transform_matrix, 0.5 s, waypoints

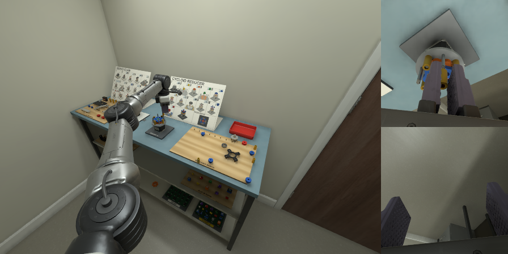R 377 -427 292, 0 0 -100, 0 -100 0, 94. L 98 891 152, 0 0 -100, 16 -99 0, 12. Base. Head 84 35. Camera 169 88 579, 9 82 -57, 99 -10 0
right matrix: 1.000 0.000 0.000 0.377 0.000 -1.000 0.000 -0.427 0.000 0.000 -1.000 0.292; gripper: 0.094
left matrix: 0.987 0.163 -0.001 0.098 0.163 -0.987 -0.001 0.891 -0.001 0.001 -1.000 0.152; gripper: 0.012
base: 0.000 0.000 0.000
head: 1.466 0.610

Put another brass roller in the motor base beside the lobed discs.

left matrix: 0.987 0.162 -0.002 0.099 0.162 -0.987 0.000 0.891 -0.002 0.000 -1.000 0.144; gripper: 0.008
